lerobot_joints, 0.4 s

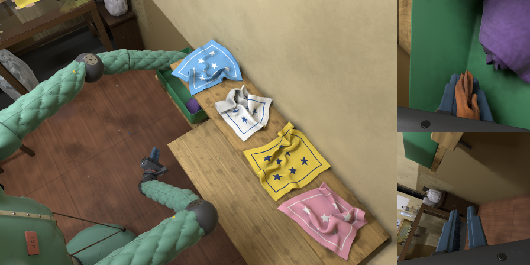R joints 76 1 -141 95 -41 -63 -174, 629 241 708, 62 76 -20, 42 -53 -74, 12. L joints 77 31 -106 44 -25 71 163, 985 277 836, -8 -78 -61, 6 61 -79, 15. Torso joints 747. Base. Camera 525 -362 2079, 23 37 -90, 83 -55 -2
{"right_j1.pos": 75.6, "right_j2.pos": 1.4, "right_j3.pos": -141.3, "right_j4.pos": 94.9, "right_j5.pos": -41.5, "right_j6.pos": -63.0, "right_j7.pos": -173.6, "right_grip.pos": 11, "left_j1.pos": 76.5, "left_j2.pos": 31.5, "left_j3.pos": -105.8, "left_j4.pos": 43.5, "left_j5.pos": -25.3, "left_j6.pos": 70.7, "left_j7.pos": 163.4, "left_grip.pos": 13, "t1.pos": 746.9, "forward.pos": 0.0, "left.pos": 0.0, "turn_left.pos": 0.0}

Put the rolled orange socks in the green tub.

{"right_j1.pos": 75.6, "right_j2.pos": 1.4, "right_j3.pos": -141.3, "right_j4.pos": 94.9, "right_j5.pos": -41.5, "right_j6.pos": -63.0, "right_j7.pos": -173.6, "right_grip.pos": 11, "left_j1.pos": 75.3, "left_j2.pos": 30.7, "left_j3.pos": -105.5, "left_j4.pos": 41.5, "left_j5.pos": -25.1, "left_j6.pos": 71.2, "left_j7.pos": 162.4, "left_grip.pos": 9, "t1.pos": 746.9, "forward.pos": 0.1, "left.pos": -0.1, "turn_left.pos": 0.0}
